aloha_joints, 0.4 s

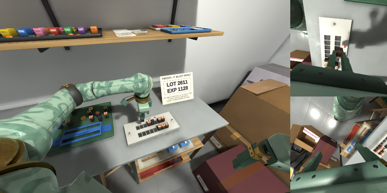R joints 109 55 -80 138 -114 121 -137, 329 -199 1057, -1 0 -100, 0 100 0, 110. L joints 76 44 -70 111 119 -123 53, 458 199 920, 0 1 -100, 80 60 1, 17. Torso joints 298. Base. Head 26 40. Camera 159 37 1343, 69 33 -64, 43 -90 0
[1.324, 0.768, -1.226, 1.939, 2.068, -2.155, 0.921, 0.15, 1.902, 0.951, -1.396, 2.401, -1.985, 2.116, -2.388, 1.00, 0.298, 0.000, 0.000, 0.000, 0.449, 0.700]

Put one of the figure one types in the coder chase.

[1.356, 0.633, -1.308, 1.922, 2.029, -2.106, 1.158, 0.00, 1.901, 0.952, -1.395, 2.401, -1.984, 2.115, -2.388, 1.00, 0.298, 0.000, 0.000, 0.000, 0.448, 0.700]
